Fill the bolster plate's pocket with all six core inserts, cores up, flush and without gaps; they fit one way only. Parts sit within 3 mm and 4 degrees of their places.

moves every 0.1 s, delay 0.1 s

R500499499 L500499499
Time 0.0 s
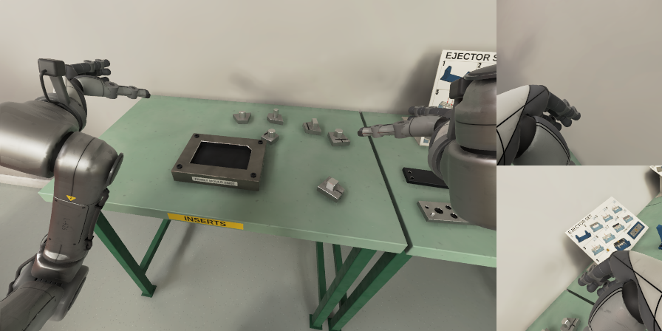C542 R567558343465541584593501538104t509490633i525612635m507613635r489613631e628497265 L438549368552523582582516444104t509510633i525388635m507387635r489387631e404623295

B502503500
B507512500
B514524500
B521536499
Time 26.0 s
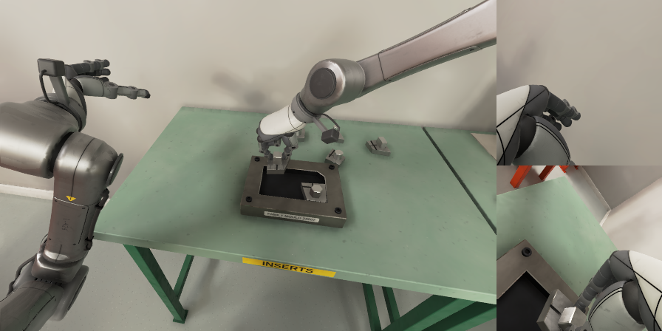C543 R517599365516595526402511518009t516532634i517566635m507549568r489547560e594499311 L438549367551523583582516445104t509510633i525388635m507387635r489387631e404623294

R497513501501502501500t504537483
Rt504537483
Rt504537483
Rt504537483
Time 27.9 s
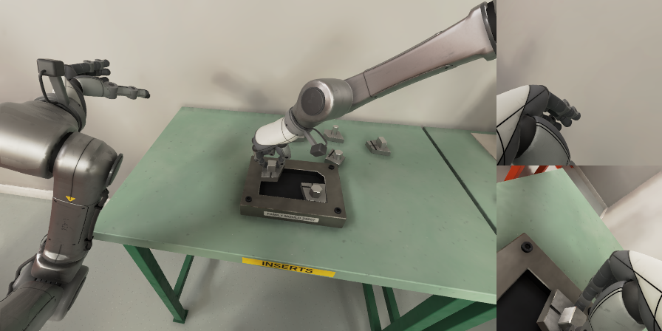C543 R517606366513596525402509519009t516532634i517565635m507549568r489547560e594504314 L438549367552523582582516444104t509510633i525388635m507387635r489387631e404623294

R500504500t504537483
R500504499t504537483
R500504499t504537483
R500503499t504537483
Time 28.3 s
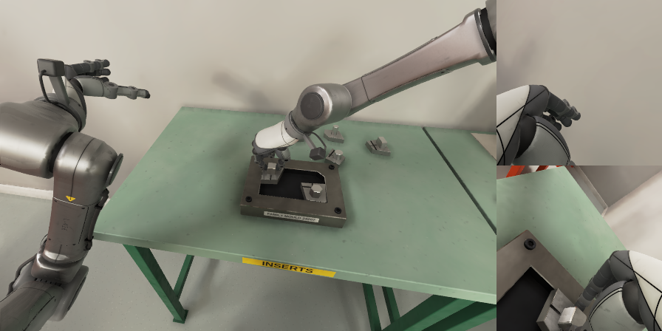C543 R517608366513596525402509519009t516532634i517565635m507549568r489547560e593505315 L438549367552523582582516444104t509510633i525388635m507387635r489387631e404623294

Rt504537483
Rt504537483
Rt504537483
Rt504537483
R501500499t502522493i504479492
R501501499t500502500i500498500
R500501499500499500500t500499500i500501500
R500500500
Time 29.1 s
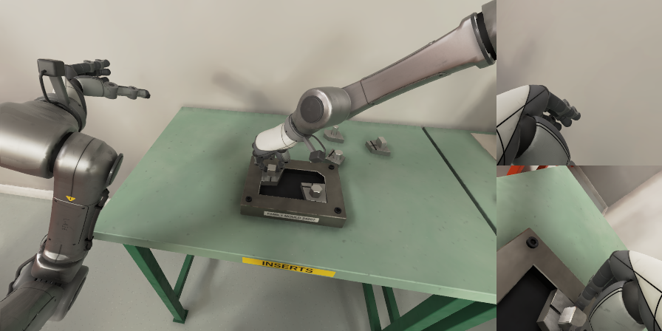C542 R517609366513596525402509519011t515531634i517567636m507549568r489547560e594506316 L438549368552523582582516444104t509510633i525388635m507387635r489387631e404623295

R503493502t500500499i500501499
R509478506
R520469515501499500500t499497500i499503500
R535472527501497500500t499494501i499507500m500498504r500498505
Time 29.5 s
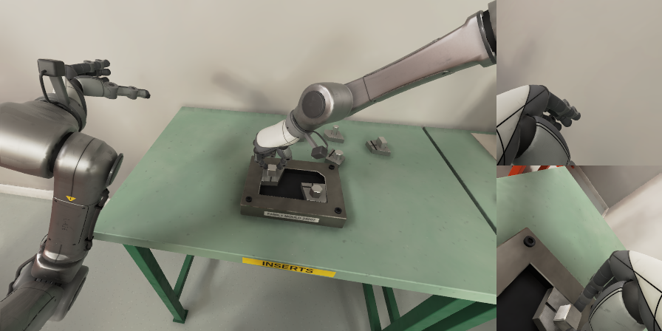C543 R518606367513596525402509518013t515530633i517569635m507549568r489547560e596506314 L438549368552523582582516444104t509510633i525388635m507387635r489387631e404623294

R547483538501496499500m500499504r500497507
R553494544502495499500i500505500m499499508r500497507
R553500544502495499500m499500507r500499506
R552503543502495499500m500500506
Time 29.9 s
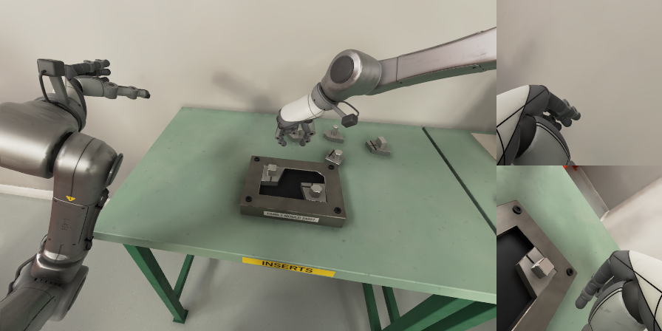C542 R535598382512595528401509513021t514525634i516576635m507547573r489544567e609514311 L438549368552523582581516444104t509510633i525388635m507387635r489387631e404623295

R551504543503496499500m500500503r500500503
R551506543503496499500t500501500m500500502
R550506542503496499500m500500502
R548507540502496499500
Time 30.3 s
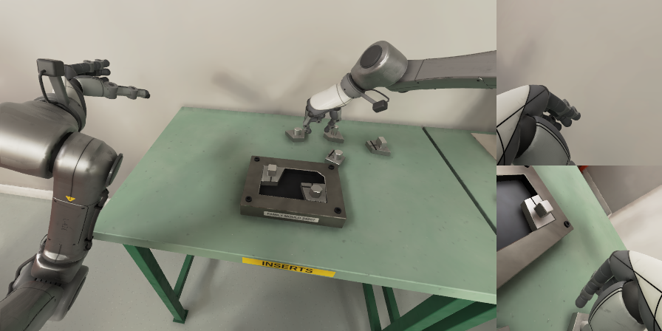C543 R557600401511594531401510506021t514524634i516577636m507547579r489544571e614528313 L438549367552523582581516444104t509510633i525388635m507387635r489387631e404623295

R540508535502496499500
R529509527
R518508517502499498500
R507503507
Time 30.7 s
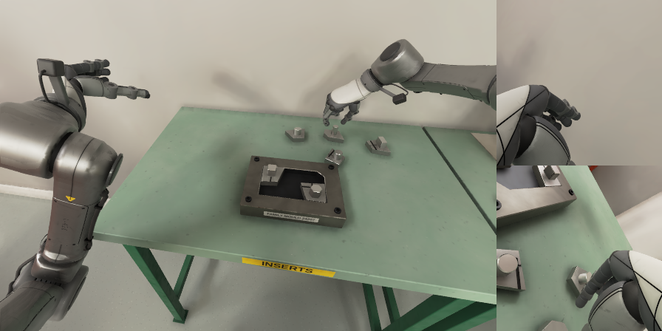C543 R574604415509594533400509501021t514525634i516577636m507547580r489544571e609540318 L438549367551524582582516444104t509510633i525388635m507387635r489387631e404623294

hold
hold
hold
hold
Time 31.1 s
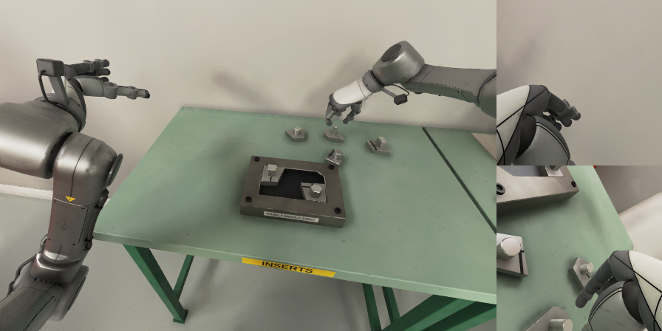C543 R576605417510593534401511501021t514525634i516577636m507547580r489544571e607542320 L438549367552523582582516444104t509510633i525388635m507387635r489387631e404623294

hold
R498499498
hold
hold
hold
